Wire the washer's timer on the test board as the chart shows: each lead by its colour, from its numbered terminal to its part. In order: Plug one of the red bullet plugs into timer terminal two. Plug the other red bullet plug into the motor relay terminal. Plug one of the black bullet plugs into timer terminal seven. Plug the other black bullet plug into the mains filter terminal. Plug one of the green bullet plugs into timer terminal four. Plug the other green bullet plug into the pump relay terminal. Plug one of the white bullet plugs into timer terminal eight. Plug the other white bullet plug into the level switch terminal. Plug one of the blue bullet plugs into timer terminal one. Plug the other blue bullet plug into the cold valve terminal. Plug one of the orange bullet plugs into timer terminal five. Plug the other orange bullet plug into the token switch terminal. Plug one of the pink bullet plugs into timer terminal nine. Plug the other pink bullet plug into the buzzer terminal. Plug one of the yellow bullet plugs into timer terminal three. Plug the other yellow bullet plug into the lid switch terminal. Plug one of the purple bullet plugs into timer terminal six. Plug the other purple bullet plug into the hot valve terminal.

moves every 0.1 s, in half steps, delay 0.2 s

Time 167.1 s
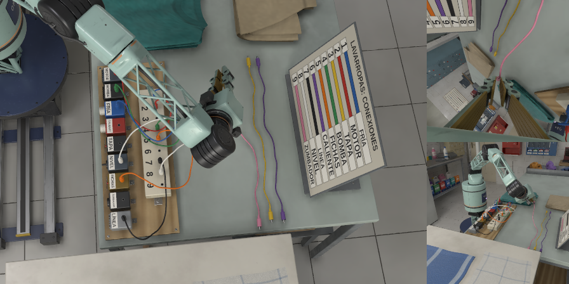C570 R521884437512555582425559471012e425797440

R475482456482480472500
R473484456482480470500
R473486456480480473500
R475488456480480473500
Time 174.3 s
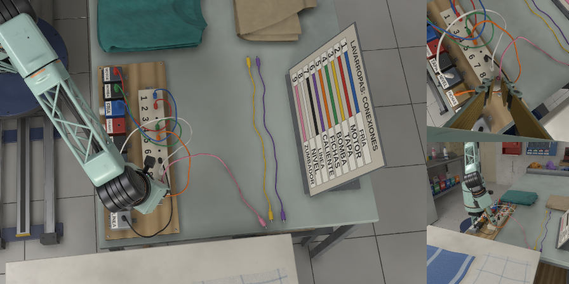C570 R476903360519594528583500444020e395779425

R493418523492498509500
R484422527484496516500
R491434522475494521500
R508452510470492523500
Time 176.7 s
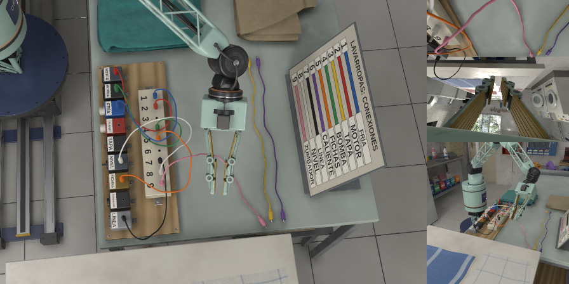C570 R520881355498554416600496495020e433773473

R559524480478462499500
R560530478482462497500
R561544475487460498500
R561556473489458497528
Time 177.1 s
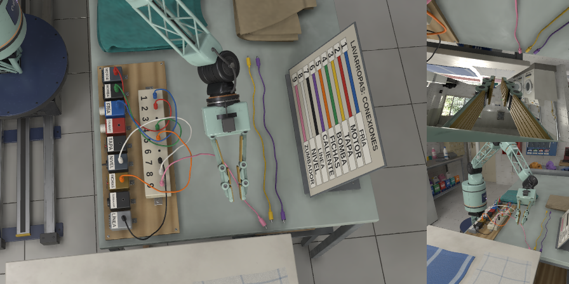C570 R534885350521539410598498522020e435778470

R557570475491458499500
R554580478496460499500
R542574480498468501500
R531562485500476500500
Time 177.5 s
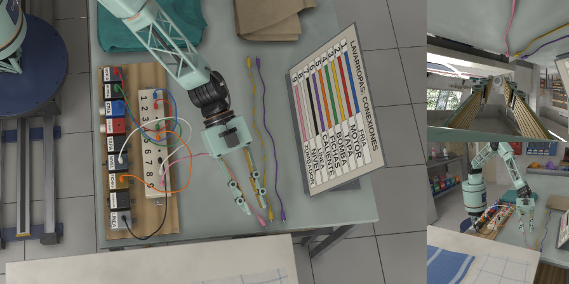C570 R546898344543534417589500546047e436788461

R518536492500486500500
hold
hold
hold
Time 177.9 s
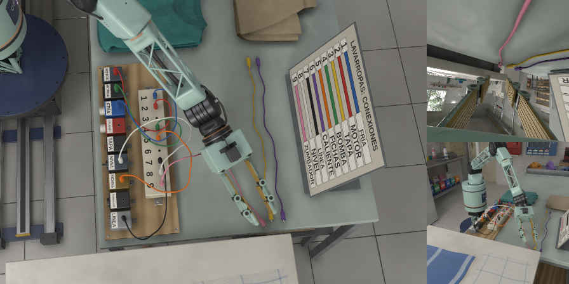C570 R550906342551534421584501555048e436795456

hold
hold
R500518500502502499472
R498534501501504497500
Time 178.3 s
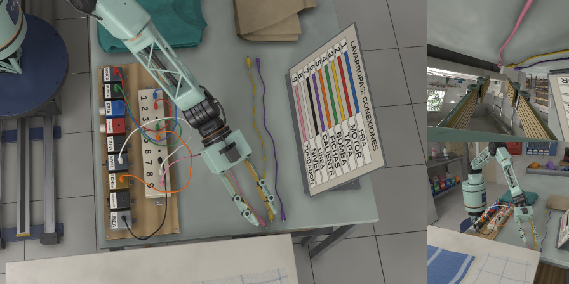C570 R550906342552534422583501555048e436794456

R500544500
R500538500
R500530500
R500522500
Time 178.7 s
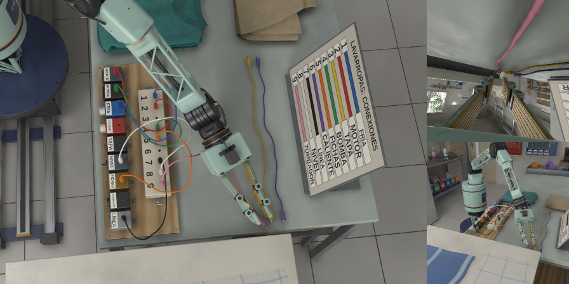C570 R550913342551534421584500554020e438798455

R500516500
R500510500
hold
hold
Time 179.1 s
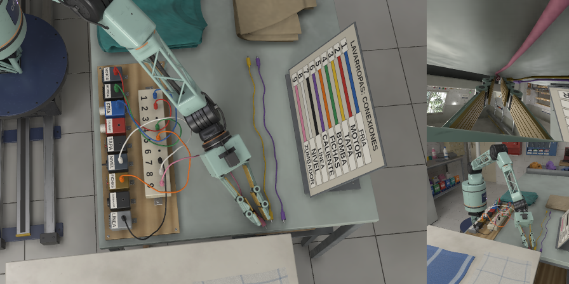C570 R550917342551534421584500554020e439803454

R500500500501500502480
hold
hold
hold
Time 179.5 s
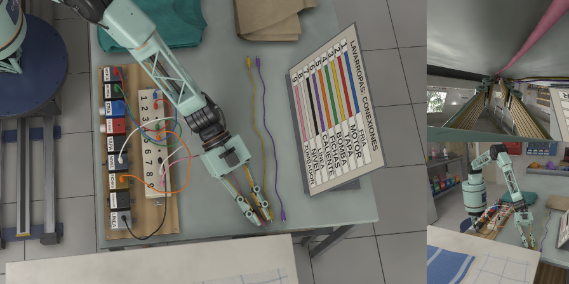C570 R550917342550534421584500554013e439802454

hold
hold
R498496501
R491470503501506497500
R481440506504512494500
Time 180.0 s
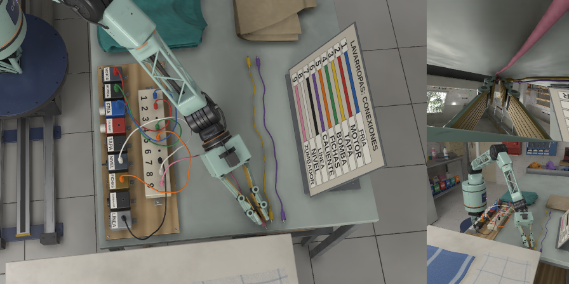C570 R550917342551534421584500554012e439802454

R461424511512522492500
R445426512516532491500
R439434514518536490500
R441444513518538492500
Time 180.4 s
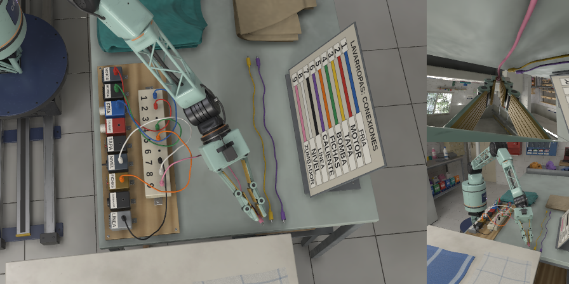C570 R544905344545536418589493545012e436789459

R442454511520538491500
R445460512521538489500
R446466510521536489500
R448472509521534489500
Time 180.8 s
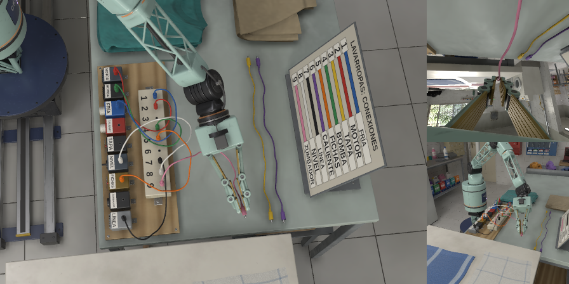C570 R532894347527544414596480521012e432778466

R448476507523534488500
R448476507525532485500
R449480506525532485500
R451482504525530485500
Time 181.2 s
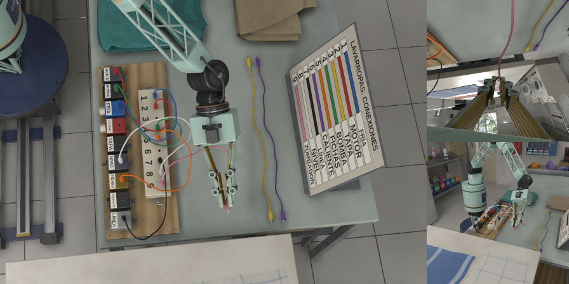C570 R521888349513555417595470495012e428771468

R451486504527530487500
R450486502527528485500
R450486502528528484500
R449490500528526484500
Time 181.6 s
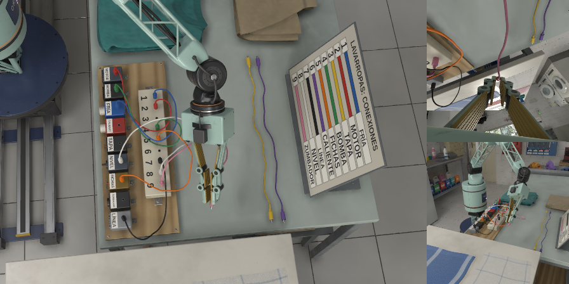C570 R511884350503567426587462470012e422765467

R449488500530526484500
R447488499530526482500
R447490499530524482500
R447490499528524482500
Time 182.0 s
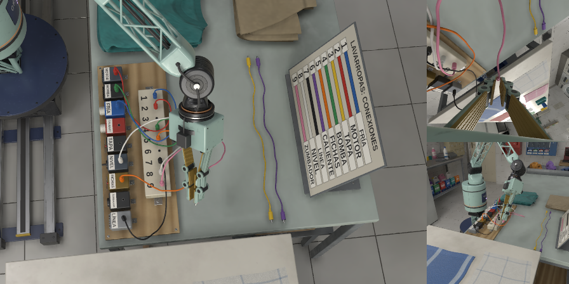C570 R500882350500580440575460447012e414760462

R447490499530524482500
R447492499529524480500
R444490497529524480500
R442490498529522480500
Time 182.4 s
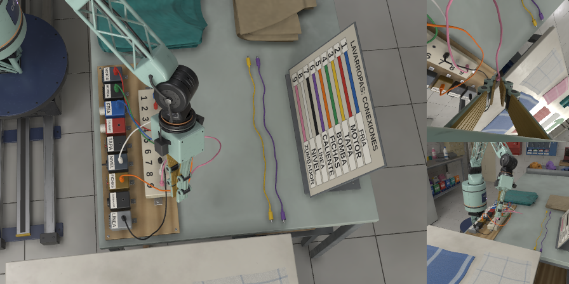C570 R490880350502588453561462430012e407756459

R441492499529522480500
R439494499529522480500
R437492500528524478500
R436496498528524478500
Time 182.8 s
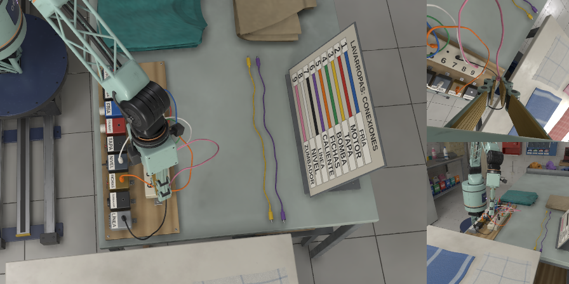C570 R477879350510595472540470413012e393749452

R434498499529524480500
R433500501529522480500
R429506503529522480500
R427510503527524480500
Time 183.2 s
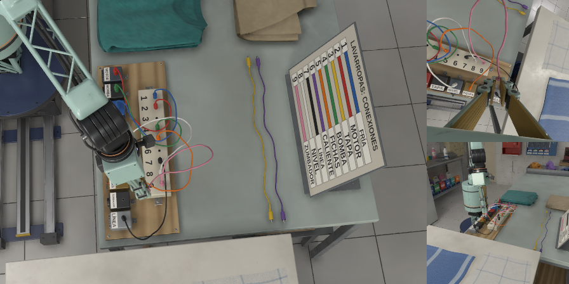C570 R464878351521597487521482404012e380746446

R432514504524520484500
R442518504517514488500
R465514503511508494500
hold
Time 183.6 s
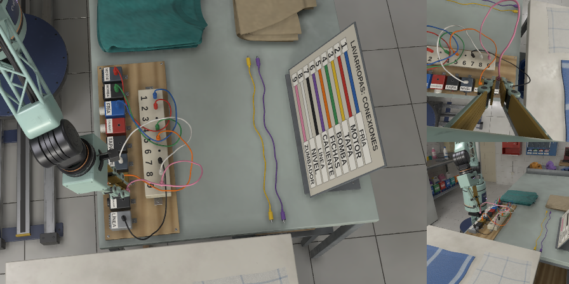C570 R450880352533594499504497400012e368743442

R500502500
hold
hold
hold
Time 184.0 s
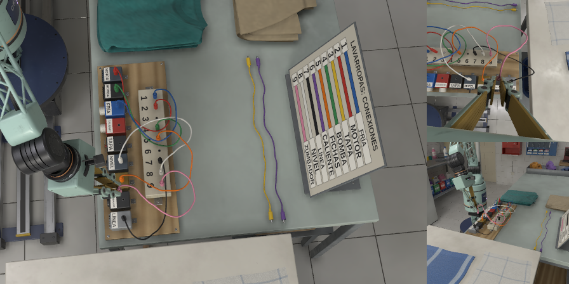C570 R447881352535594501502501400012e368744441

hold
hold
hold
hold
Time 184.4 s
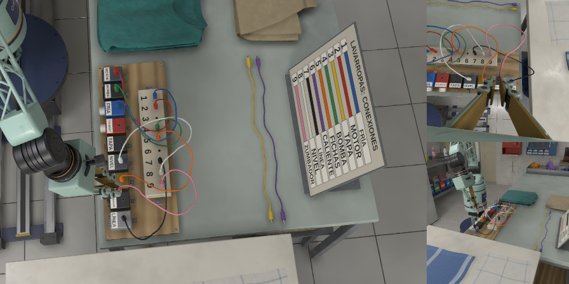C570 R447881352534594501502500400012e368744441

hold
R500524500
R499548498
R501564497497500499500
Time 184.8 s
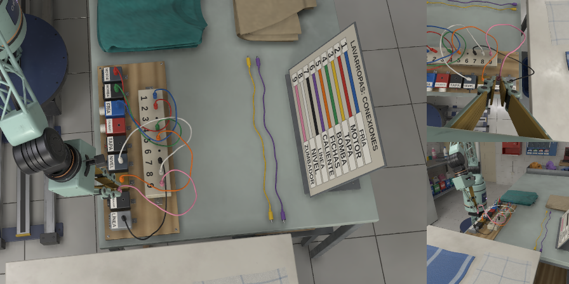C570 R447881352534594501502500400012e368744441

R499558498
R498550501
R498542501
R498530501
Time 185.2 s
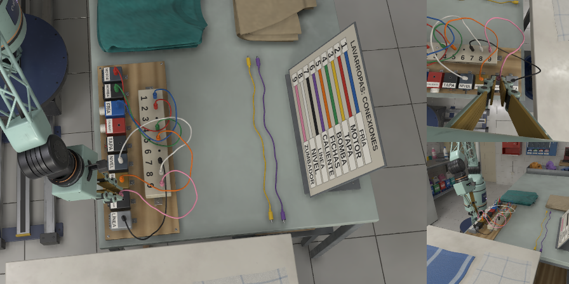C570 R447894351535594500502500400012e370749436

R500526500
R500520500
R500516500
R500514500
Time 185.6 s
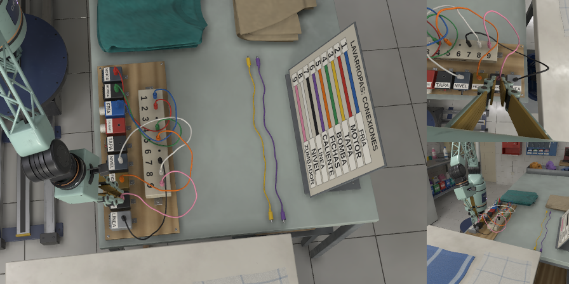C570 R447900352535594500502499400012e371751434

R499518498
R499522498
R499524498
hold
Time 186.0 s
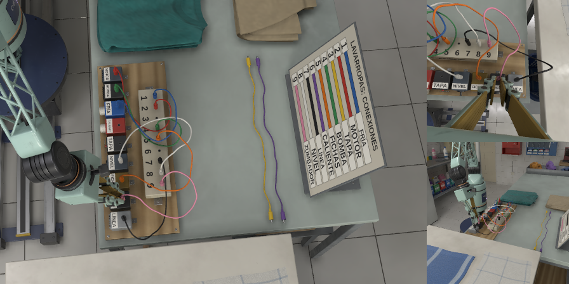C570 R447902352535593500502500400012e371752433

hold
R499506498
R499500498
R499498498
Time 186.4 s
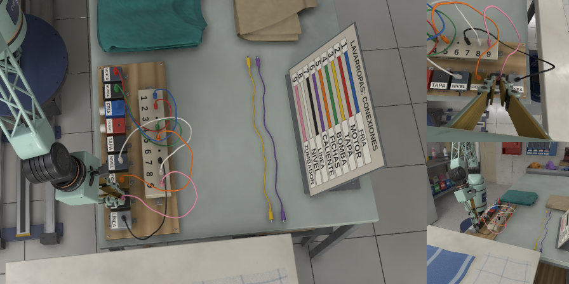C570 R447904352536593500502500400012e371752433

hold
hold
R499498498500500500510
R499498498500500500508
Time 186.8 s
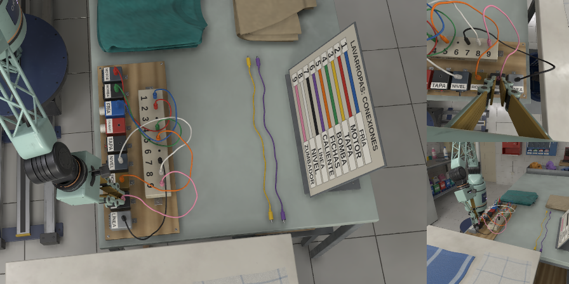C570 R447904352535594500502500400012e372753433

hold
hold
R504482501
R511452501
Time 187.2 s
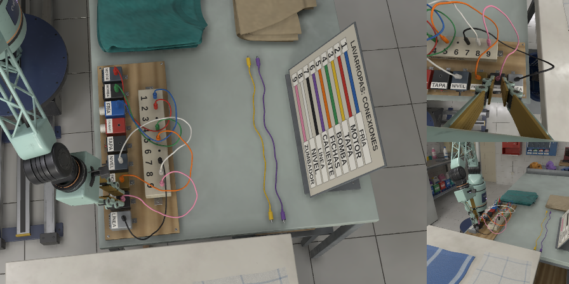C570 R447903351535594501502500400020e372753433

R511416503502506499500
R507396502506514498500
R518410521513520496500
R541446554524522496500
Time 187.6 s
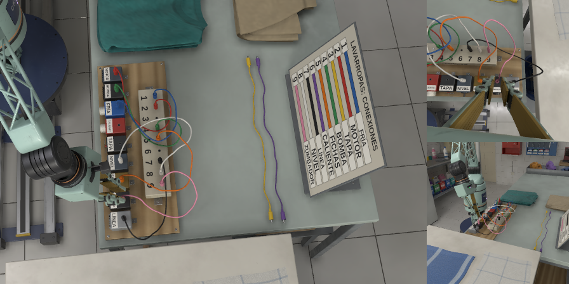C570 R449888352536593500497501400020e369746439

R560482577531524498500
R563496582534524499500
R560498579534522501500
R558502573534522501500
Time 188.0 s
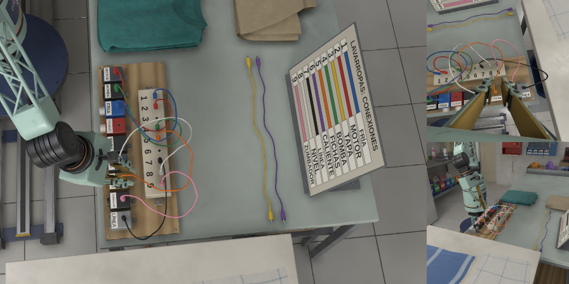C570 R457881363537592509482516403020e371744443

R555502570535522503500
R553502569535522503500
R554502566535522505500
R551502565536522507500
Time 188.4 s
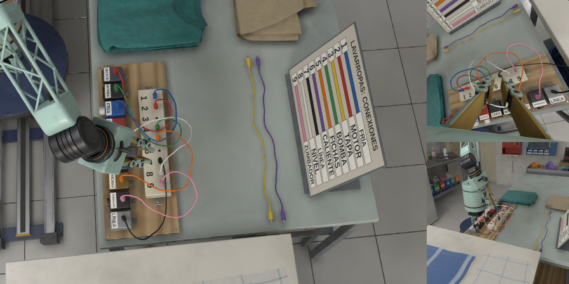C570 R469880378538590523466536414020e378746444

R551502565537522509500
R550502561537520509500
R550500561535520509500
R549500559535520511500
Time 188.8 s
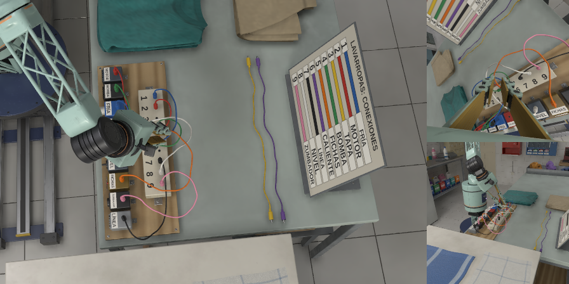C570 R481880393537584539448554434020e386753442

R550500561534518512500
R551500559534518514500
R550500561535518516500
R551500559535516516500
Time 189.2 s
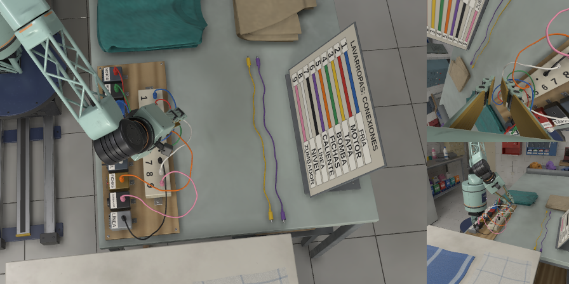C570 R492880405535577553434560455020e394760441

R552500561533514516500
R553500558534514518500
R554500560534514520500
R556502561532512521500
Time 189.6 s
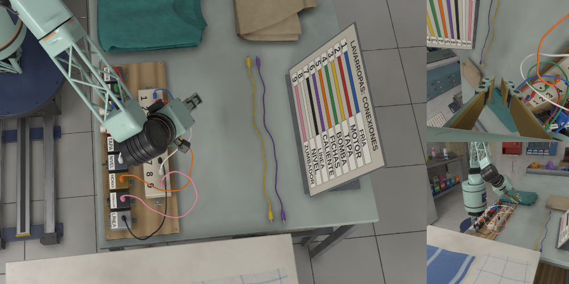C570 R501879416532570564423559474020e401766440

R558502565533510523500
R561502568532508525500
R563504570532506525500
R567504575530506526500
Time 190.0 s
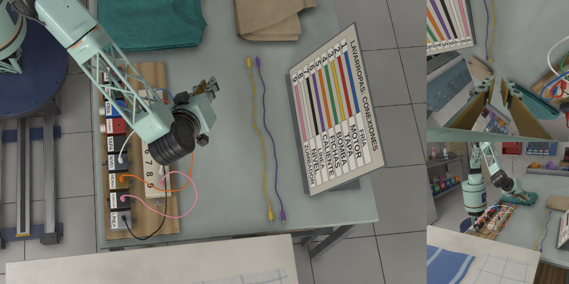C570 R514879431525559577411545495020e415781441

R570514576530504528500
R571526580528502528500
R567546575526500527500
R561560568523498526500
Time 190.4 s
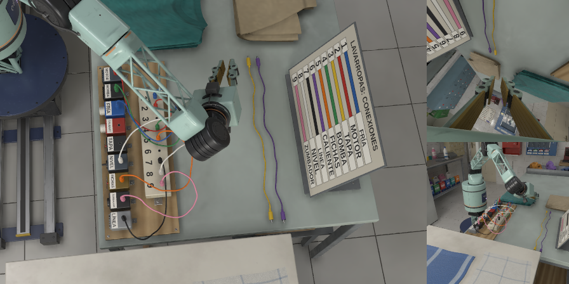C570 R529881446515548586403525503020e430799443

R553572558520498523528
R544580549517500520500
R536580539516500516500
R529574530512500511500
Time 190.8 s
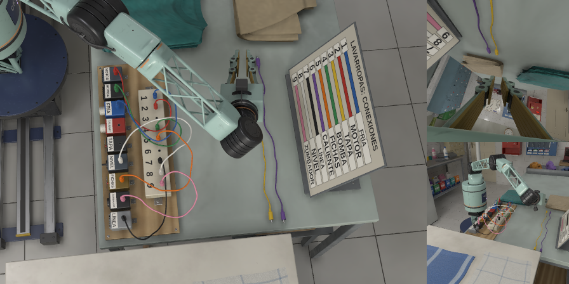C570 R539893458505541591400508502025e441820446

R523560524509500508500
R511530513
hold
R500500500
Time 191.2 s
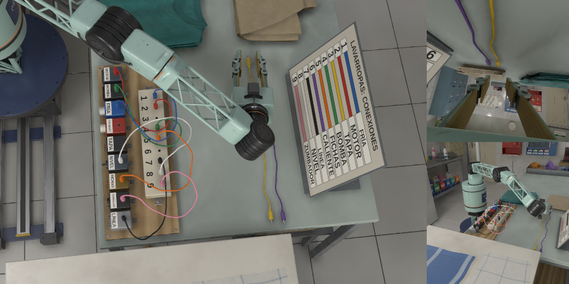C570 R544907464501535594400499501048e448847448

hold
R502504499500500500474
R503516503
R506532504501502497500
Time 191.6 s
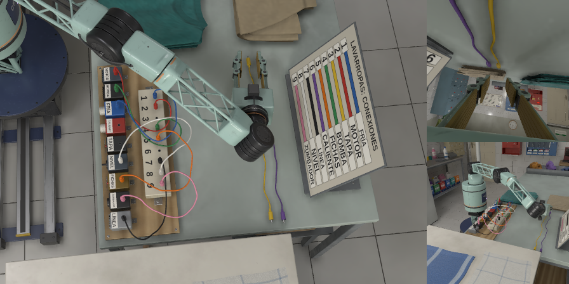C570 R544907464502534594400499502048e448848448

R504538505
R502536499
R500530500
R500522500
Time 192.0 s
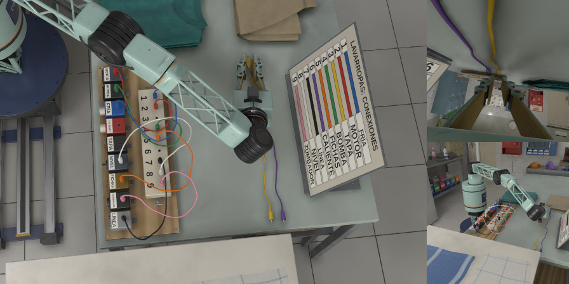C570 R545914465503534594400501503022e449852448

R502512499
R504508499
hold
hold
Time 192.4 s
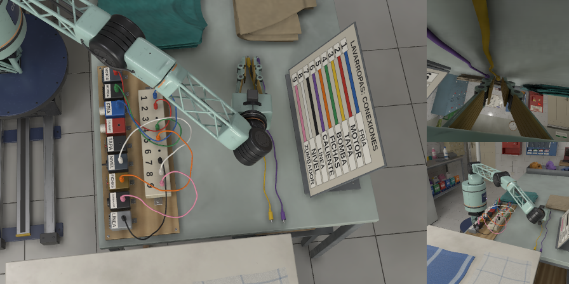C570 R545917464503534594400501503022e449856448

R501502502500500500478
hold
hold
hold
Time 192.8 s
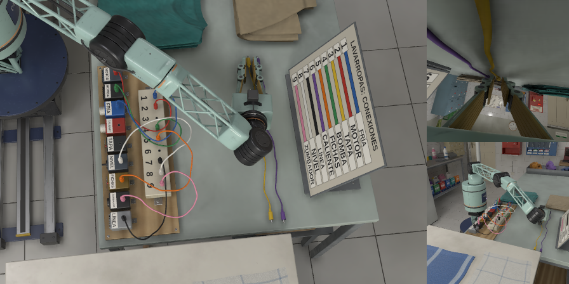C570 R546917464503534594400501503022e449856448

hold
hold
hold
R497482497498500501500
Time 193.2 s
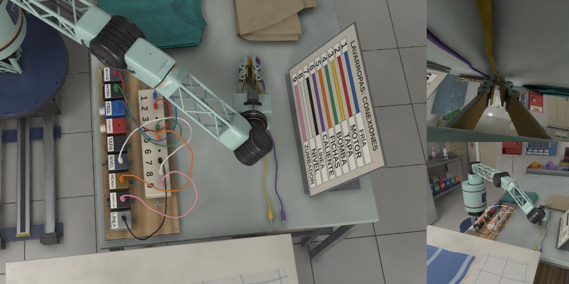C570 R546917465503534594400501503012e449856448

R489452493497502499500
R480432484494504494500
R472436478488506489500
R466444475484504489500
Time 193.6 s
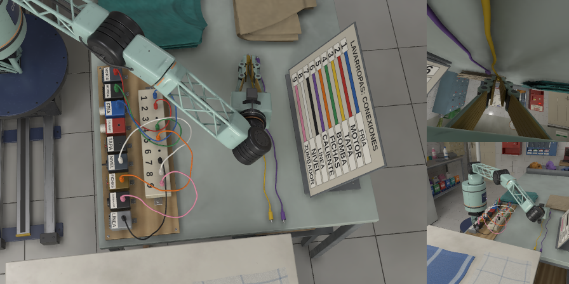C570 R544911464504533594400501504011e448850448

R462446475481502487500
R460446473476500485500
R458446474472500480500
R455450473470498479500
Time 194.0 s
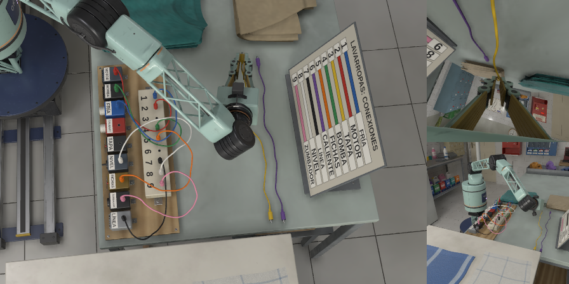C570 R536898458513542590401514508011e438813446

R454454471467494477500
R457460472465492478500
R458464474466490480500
R458468474466488480500
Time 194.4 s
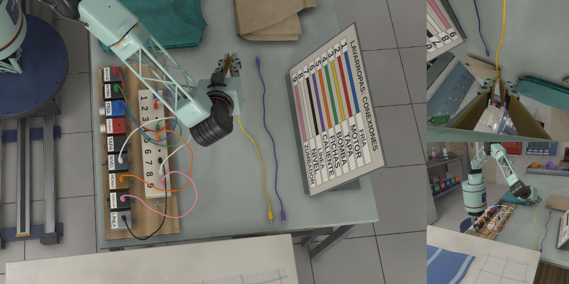C570 R527889453521557580405533502011e426786450

R458472474468488481500
R460476475468486481500
R461480477466486482500
R461482477467484484500
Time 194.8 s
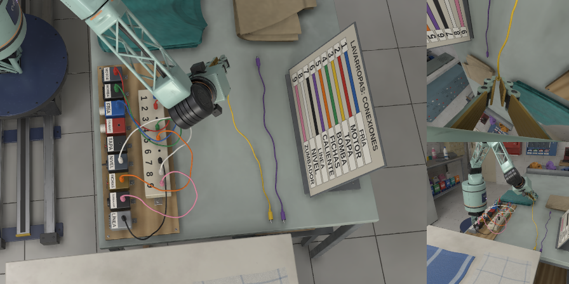C570 R519883448525568569411545489011e418771454

R461484477467484484500
R463488477468482485500
R461488477468482485500
R461488477466480488500
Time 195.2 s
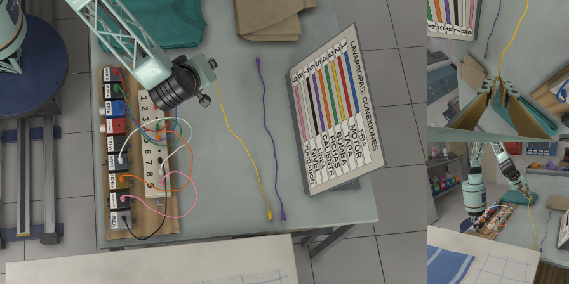C570 R510880443529578556421552468011e408756460

R461488477466480488500
R463492479467480490500
R463492477469478489500
R463490477470478491500
